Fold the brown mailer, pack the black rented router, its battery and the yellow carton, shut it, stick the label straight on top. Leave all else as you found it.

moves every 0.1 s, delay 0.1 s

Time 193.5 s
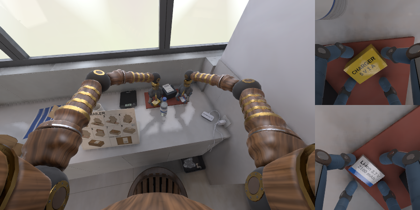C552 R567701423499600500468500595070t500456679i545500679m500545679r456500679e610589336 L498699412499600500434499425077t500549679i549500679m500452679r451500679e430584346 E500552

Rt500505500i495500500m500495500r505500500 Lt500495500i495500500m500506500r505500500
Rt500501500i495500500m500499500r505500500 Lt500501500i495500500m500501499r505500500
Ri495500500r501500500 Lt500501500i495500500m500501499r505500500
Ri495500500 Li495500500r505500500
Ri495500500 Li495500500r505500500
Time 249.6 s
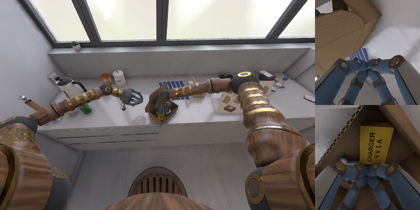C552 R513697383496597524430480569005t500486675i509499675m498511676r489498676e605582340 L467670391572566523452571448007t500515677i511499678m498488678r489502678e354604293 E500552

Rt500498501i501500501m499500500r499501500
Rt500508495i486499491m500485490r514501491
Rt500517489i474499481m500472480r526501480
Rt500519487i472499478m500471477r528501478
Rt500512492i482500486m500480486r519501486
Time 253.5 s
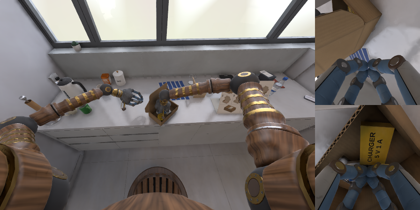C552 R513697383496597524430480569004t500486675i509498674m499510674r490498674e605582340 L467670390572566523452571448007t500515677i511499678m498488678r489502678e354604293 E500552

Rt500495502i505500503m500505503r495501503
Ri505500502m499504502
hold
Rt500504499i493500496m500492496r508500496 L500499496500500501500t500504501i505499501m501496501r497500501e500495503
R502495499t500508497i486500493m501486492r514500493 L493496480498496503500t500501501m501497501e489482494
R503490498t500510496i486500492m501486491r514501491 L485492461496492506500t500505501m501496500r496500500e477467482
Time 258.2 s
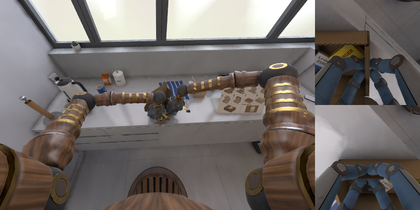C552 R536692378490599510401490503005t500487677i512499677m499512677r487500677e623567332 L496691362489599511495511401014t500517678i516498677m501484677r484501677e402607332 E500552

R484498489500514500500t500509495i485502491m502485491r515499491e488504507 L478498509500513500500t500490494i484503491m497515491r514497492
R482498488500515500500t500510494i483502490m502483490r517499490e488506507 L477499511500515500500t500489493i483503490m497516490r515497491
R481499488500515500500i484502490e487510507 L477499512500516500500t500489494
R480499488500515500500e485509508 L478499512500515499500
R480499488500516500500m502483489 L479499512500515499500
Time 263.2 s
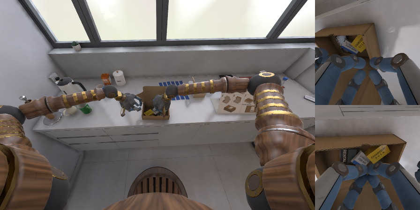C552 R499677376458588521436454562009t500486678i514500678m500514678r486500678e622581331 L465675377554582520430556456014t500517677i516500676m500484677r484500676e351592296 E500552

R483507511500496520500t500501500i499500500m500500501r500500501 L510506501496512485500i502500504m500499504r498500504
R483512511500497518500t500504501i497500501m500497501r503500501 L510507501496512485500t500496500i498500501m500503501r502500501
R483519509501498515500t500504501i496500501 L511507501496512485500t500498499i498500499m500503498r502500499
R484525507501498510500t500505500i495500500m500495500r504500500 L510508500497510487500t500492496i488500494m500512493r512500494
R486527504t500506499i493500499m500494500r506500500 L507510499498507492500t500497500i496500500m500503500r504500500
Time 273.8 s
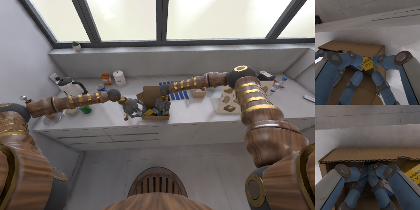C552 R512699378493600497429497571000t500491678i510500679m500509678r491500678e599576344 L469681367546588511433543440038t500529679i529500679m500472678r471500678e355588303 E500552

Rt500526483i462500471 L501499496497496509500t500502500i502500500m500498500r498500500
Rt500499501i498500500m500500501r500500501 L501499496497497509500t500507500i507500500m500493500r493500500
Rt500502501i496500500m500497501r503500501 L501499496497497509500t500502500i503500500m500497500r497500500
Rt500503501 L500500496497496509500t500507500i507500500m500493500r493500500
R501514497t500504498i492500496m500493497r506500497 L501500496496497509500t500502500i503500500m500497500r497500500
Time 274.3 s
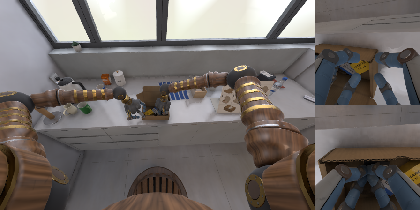C552 R512698378493600497429497571000t500490679i511500680m501510680r490500679e599576344 L469681365531595509432529433051t500535679i535500679m500465678r465500678e361582312 E500552

Rt500515491i475500485m499478486r521500487 L501500496496497509500t500507500i507500500m500493500r493500500
Rt500525483i462500472m499464473r534500474 L501499496497496509500t500502500i503500500m500497500r497500500
Rt500528481i458501468m499461469r539500471 L501500496497496509500t500507500i507500500m500493500r493500500e517489518
Rt500528481r538500471 L501500496497497509500t500502500i503500500m500497500r497500500e519488519
L501500496497497509500t500507500i507500500m500493500r493500500
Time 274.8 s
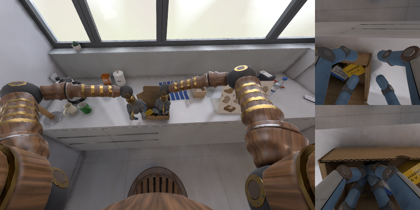C552 R512698378492600497429497571000t500491679i510500680m500509679r490500679e599576344 L468682362514599505433513427065t500543679i542500679m500458678r458500678e369576321 E500552

L501501496497497509500t500502500i502500500m500497500r498500500
L500505497497497508500t500506500i506500500m500494500r494500500
L500510497497497506500t500502500i502500500m500498500r497500500
L500516497498498504500t500504500i505500500m500496500r495500500
L500521499i503500500r498500500
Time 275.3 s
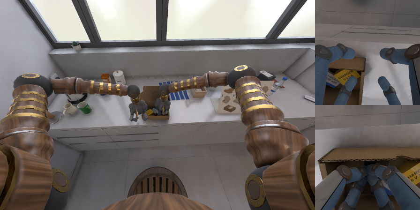C552 R511698378492600497429497571000t500491679i510500680m500509679r490500679e599576344 L468685360501600500437500423077t500549679i548500679m500452679r451500678e377576328 E500552

L500522499t500503500i503500500m500497500r497500500e505512502
L500521499
L501515501
L502511500
L503508501
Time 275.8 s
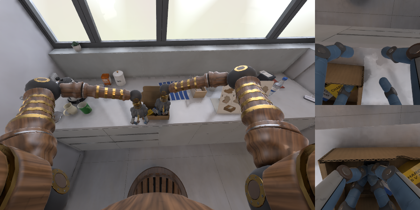C552 R511698378492600497429497571000t500491679i510500680m500509679r490500679e599576344 L468696360500600499437499422083t500552679i551500679m500449679r448500678e379582328 E500552

L504507503
L506504504
L507501505
L508501506m500496501
L507500505m500496502
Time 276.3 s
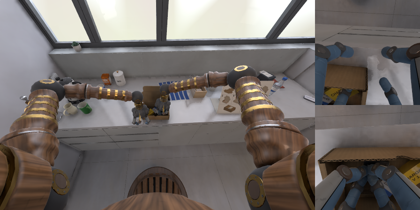C552 R512698378492600497429497571000t500491679i510500680m500509679r490500679e599576344 L471698363500600500437500422081t500552679i551500679m500451678r448500678e382584330 E500552

L503495501m500495502
L498488498t500499500i499500500m500498501r501500500
L497478498e494485499
L499471499t500497500i497500500m500503500r502500501e495481500
L501466500t500497499i496500499m500505499r503500500e497478501
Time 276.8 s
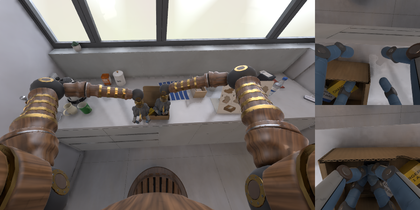C552 R512698378492600497429497571000t500491679i510500680m500509679r490500679e599576344 L471691363500600500437500422083t500551679i551500679m500448679r449500678e380578330 E500552

L501467501t500491497i488500497m500514496r512500497e496479500
L501479501t500498499i498500499m500503499r503500499
Lt500501501i502500501m500498501r499500501
L501500500m500494502r495500502
L500500500
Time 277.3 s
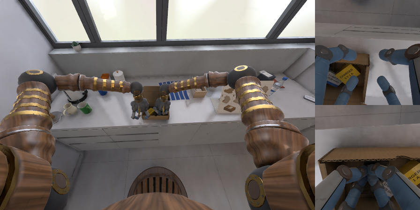C552 R511698378492600497429497571000t500491679i510500680m500509679r490500679e599576344 L471680363500600500437500422074t500547678i546500678m500454678r453500678e379573330 E500552

Lt500501500
hold
L497498501501501498500t500498499i497500499m500503499r503500499
L490495504502503495500t500492498i489500497m500511497r512500497
L484493505502505493500t500496500i495500500m500505500r505500500
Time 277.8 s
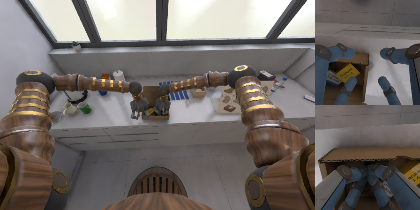C552 R511698378492600497429497571000t500491679i510500680m500509679r490500679e599576343 L468678364505600501435504425067t500544678i543500677m500457677r457500678e375572327 E500552

L482492505502505492500t500500501i501500501m500499501r499500501
L483492506502504492500t500496499i494500498m500506498r507500498
L484492506502504492500t500499501i499500501m500501501r501500501e475500477
L484492505502505492500t500496501i497500501m500503501r504500501e478500478
L484492505502505492500t500498501i499500502m500501502r501500502
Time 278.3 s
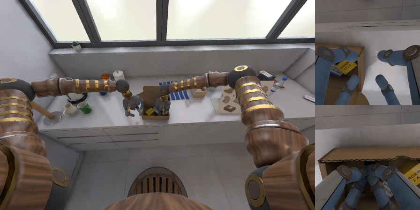C552 R512698378492600497429497571000t500491679i510500680m500509679r490500679e599576344 L460674367519598504430516430063t500542679i541500678m500459678r460500679e361572314 E500552

L484492506502505492500t500495500i496500500m500504500r504500500
L484492507502504492500t500494500i495500500m500505500r505500500
L484492507502504492500t500495500i495500500m500505500r506500500
L485492507502505492500t500495500i495500500m500505500
L486493508502505492500t500495500i495500500m500505500r506500500
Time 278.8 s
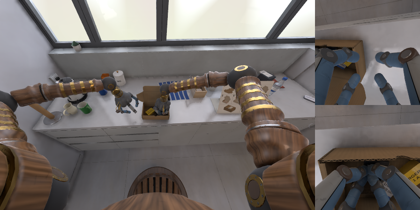C552 R512698378492600497429497571000t500491679i510500680m500509679r490500679e600576344 L451669371534594505427530438050t500535679i535500679m500465679r466500679e351576301 E500552

L487493509502505492500t500495500i495500500m500505500e490511483
L488493510502505491500t500495500i495500500m500505500r506500500e492511485
L490492512502505491500t500496500i495500500m500505500e494516486
L490492513503505491500t500495500i495500500m500505500r506500500e497519489
L491494514503505491500t500496500i495500500m500505500
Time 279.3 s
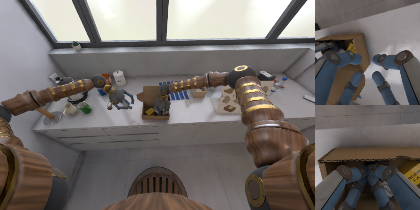C552 R512698378492600497429497571000t500491679i510500680m500509679r490500679e600576344 L444665378551586505428546448034t500526679i527500679m500473679r474500679e347584293 E500552

L493494516502505491500t500495500i495500500m500505500r506500500
L495494517502505491500t500496500i495500500m500505500
L496493519503505490500t500493497i490500495m500510495r511500495
L497493520503505490500t500498500i497500500m500503500r503500500
L498495521503506490500t500496500i496500500m500504500r505500500e512519510
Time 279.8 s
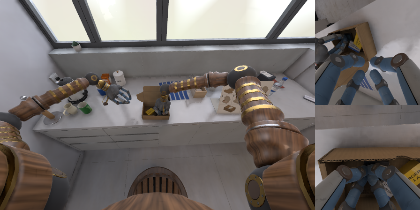C552 R512698378492600497429497571000t500491679i510500680m500509679r490500679e600576344 L442661387565576503433560457018t500519677i519500677m500481677r483500677e350596292 E500552

L500496523503506490500e514516514
L502498526502505491500t500496500i496500500m500504500r504500500
L506502529502504493500t500496500i495500500m500505500r504500500
L513509532502503495500t500496500r505500500
L519517536t500496500i496500500m500504500r505500500e533509534
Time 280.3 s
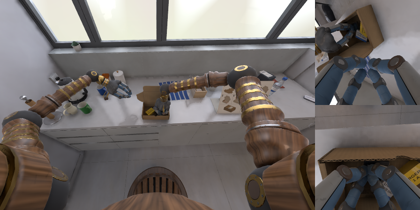C552 R512698378492600497429497571000t500491679i510500680m500509679r490500679e600576344 L444661402576565499439571466010t500515679i515500679m500485679r486500679e361604303 E500552

L525521534t500495500i495500500m500505500r506500500e534506534
L528520526t500495500i495500500m500505500r506500499e531506529
L528515512t500495500i495500500m500506500r506500499e520507516
L528509495t500494499i494500499m500507499e506507502
L519505481501497500500t500494497i493500496m500508496r509500495e491507488
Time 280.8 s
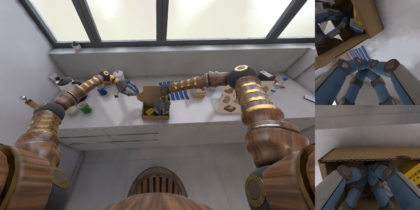C552 R511698378492600497429497571000t500491679i510500680m500509679r490500679e599576343 L458670411577564499439572466004t500511681i512500681m500488681r489500681e373607314 E500552

L505502473501494500500t500493497i491500496m500509495r510500495e478507474
L498502470500490500500e472507466
L502502469500487500500i492500496e473506464
L510502470500486500500e477503468
L518502473500485500500t500494496
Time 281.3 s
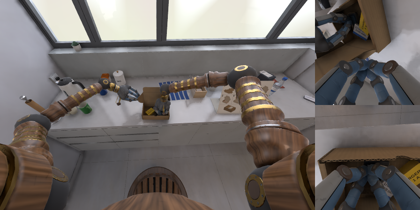C552 R512698378492600497430497571000t500491679i510500680m500509679r490500679e600576344 L461672397575565514447572455003t500511681i511500680m500488681r489499681e359610296 E500552

L521502479500484500500i493500496r509500495
L520500486500484500500
L518499491500484500500
L515499495500484500500t500495497m501508496e495485503
L514499498500485500500i493499496r508500495
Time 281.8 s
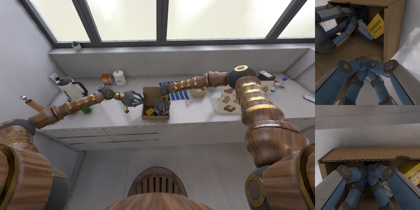C552 R512698378492600497429497571000t500491679i510500680m500509679r490500679e600576344 L471672390566565539465572440003t500511680i511500680m500488680r489500681e353604291 E500552

L514499499500485500500m502507496
L513499499500485500500i494499496
L513499502500484500500r508500496
L514499505500482500500r508501496
L514500506500481501500t500495497m502506496
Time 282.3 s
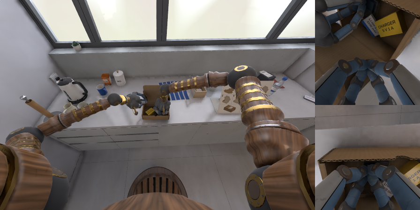C552 R512698378492600497429497571000t500491679i510500680m500509679r490500679e600576344 L477671392552564556485572432003t500511680i511500680m500489680r489500680e359622286 E500552

L513500507500481501500r508500496
L513500508501480501500r507500496
L512501509501480501500t500496497
L511501511500481501500e540531507
L511502512500481501500i494500497e539525511
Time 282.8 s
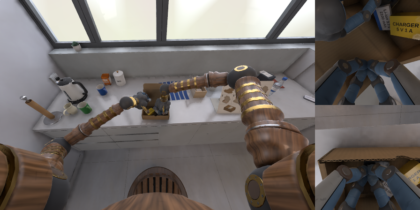C552 R511698378492600497429497571000t500492679i510500680m500509679r490500679e599576344 L482671396532564569507572430004t500512679i511500680m501488679r490500680e378644285 E500552

L504502507500491501500m501506497
L495502498500506501500
L489501493500515501500
L487501492500517500500r506499497
L488502492500518500500i495500497
